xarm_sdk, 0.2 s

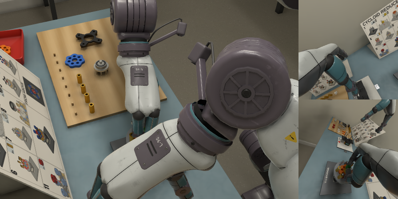R 631 41 901, 2 5 -100, 34 94 6, 5, tips 25 39 133, 27 74 135, 8 56 79. L 734 276 1047, 0 0 -100, -100 0 0, 119, tips 22 14 152, 30 -130 154, 6 -130 154. Camera 824 528 1538, -27 -65 -72, -93 37 1
right.set_servo_cartesian([631.0, 40.8, 901.3, 176.6, 0.2, 159.9])
right.set_gripper_position(36)
right.move_thumb(24.6, 39.1, 133.2)
right.move_index(26.9, 73.5, 135.2)
right.move_middle(8.5, 55.7, 78.6)
left.set_servo_cartesian([734.3, 276.2, 1047.0, 180.0, 0.0, -90.0])
left.set_gripper_position(850)
left.move_thumb(21.6, 13.6, 151.9)
left.move_index(29.9, -129.6, 153.6)
left.move_middle(5.8, -130.1, 154.5)

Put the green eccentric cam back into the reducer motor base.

right.set_servo_cartesian([631.7, 39.3, 897.3, 176.6, 0.7, 159.9])
right.set_gripper_position(0)
right.move_thumb(25.2, 43.5, 131.3)
right.move_index(27.7, 69.0, 133.2)
right.move_middle(8.5, 55.7, 78.5)
left.set_servo_cartesian([734.2, 276.1, 1047.0, 180.0, 0.1, -90.0])
